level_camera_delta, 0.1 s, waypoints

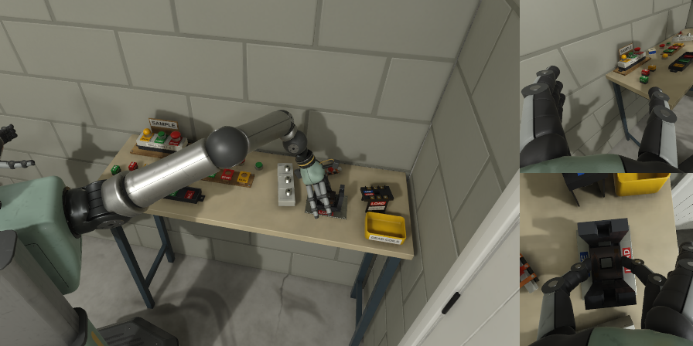R 227 904 825, 51 84 -17, -24 -5 -97, 37, tips 0 -28 145, 23 100 131, 0 26 146, -23 99 132. L -802 781 927, 74 7 67, 62 31 -72, 126, tips 0 76 145, 23 -74 147, 0 -74 147, -23 -74 147. Base. Camera 1853, 0 70 72, 100 0 0

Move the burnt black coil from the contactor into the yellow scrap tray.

R500498500500500500485t500515495i500496503m500478493r500496503 L500501499500500500500 B500500501
